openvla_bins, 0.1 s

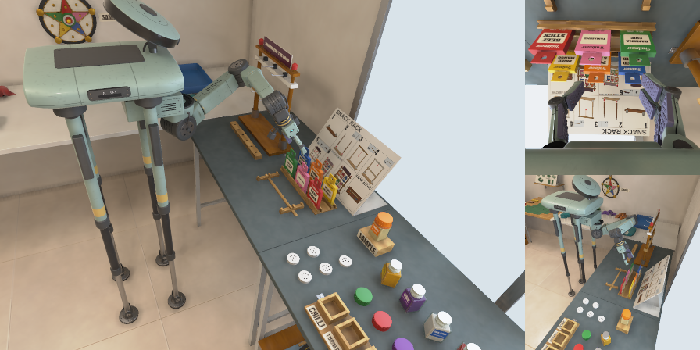R 145 -124 1400, 42 56 72, -42 -58 70, 90. Base. Camera 1772, 9 -78 -62

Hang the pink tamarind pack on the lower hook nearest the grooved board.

129 144 130 128 126 130 191 128 128 128
